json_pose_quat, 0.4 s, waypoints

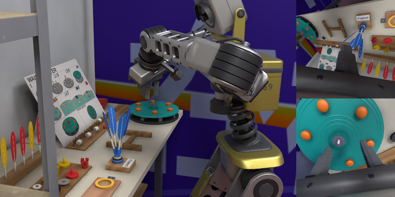R 216 -506 110, 0 1 -100, 67 74 0, 59. L 310 99 291, 6 -57 -82, 77 55 -33, 0. Base. Camera 416 1164 582, -10 -95 -28, -99 11 1
{"right": {"position": [0.216, -0.506, 0.110], "rotation": [0.001, -0.359, -0.933, -0.003], "gripper": 0.059}, "left": {"position": [0.310, 0.099, 0.291], "rotation": [0.152, 0.397, 0.867, -0.259], "gripper": 0.000}, "base": [0.000, 0.000, 0.000]}

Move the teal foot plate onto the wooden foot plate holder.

{"right": {"position": [0.205, -0.519, 0.107], "rotation": [0.001, -0.356, -0.935, -0.002]}}
